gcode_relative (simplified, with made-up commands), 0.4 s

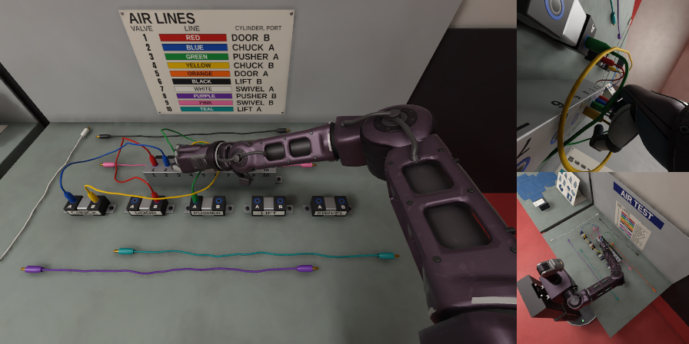R 556 178 92, 80 44 -41, -50 86 -4, 14, tips 14 21 90, 14 58 91, 5 36 63, -8 34 56, -18 33 50. Base. Head 0 50. Camera 129 -1 533, 64 0 -77, 0 -100 0

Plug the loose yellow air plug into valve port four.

G91 G1 X1.1 Y-0.9 Z-2.1 A0.0 B0.0 C0.0 S8.8
M100 (thumb) -0.2 5.2 0.2
M100 (index) -0.1 -5.4 -0.1
